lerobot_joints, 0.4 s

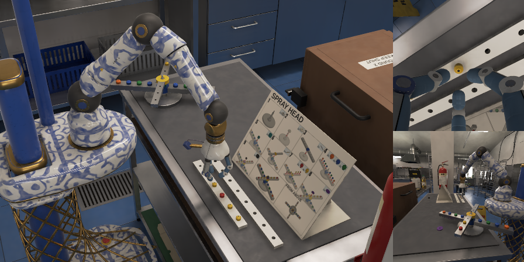R joints 23 37 -30 104 25 46 -93, 384 -330 75, 0 0 -100, 88 47 0, 27, tips 0 -21 146, 19 11 147, -18 11 146. Torso joints 577. Base. Camera -191 -1420 1206, 34 72 -61, 91 -43 0
{"j1.pos": 22.6, "j2.pos": 36.9, "j3.pos": -30.0, "j4.pos": 103.7, "j5.pos": 24.6, "j6.pos": 46.1, "j7.pos": -93.3, "grip.pos": 19, "thumb_x.pos": 0.0, "thumb_y.pos": -21.2, "thumb_z.pos": 146.3, "index_x.pos": 18.6, "index_y.pos": 10.5, "index_z.pos": 146.8, "middle_x.pos": -18.4, "middle_y.pos": 11.0, "middle_z.pos": 146.4, "t1.pos": 577.3, "forward.pos": 0.0, "left.pos": 0.0, "turn_left.pos": 0.0}

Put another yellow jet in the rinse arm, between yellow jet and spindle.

{"j1.pos": 22.9, "j2.pos": 37.4, "j3.pos": -29.6, "j4.pos": 103.9, "j5.pos": 24.9, "j6.pos": 45.0, "j7.pos": -93.6, "grip.pos": 19, "thumb_x.pos": 0.0, "thumb_y.pos": -20.9, "thumb_z.pos": 146.2, "index_x.pos": 18.9, "index_y.pos": 10.7, "index_z.pos": 146.8, "middle_x.pos": -17.8, "middle_y.pos": 11.0, "middle_z.pos": 146.4, "t1.pos": 577.2, "forward.pos": 0.0, "left.pos": 0.0, "turn_left.pos": 0.0}
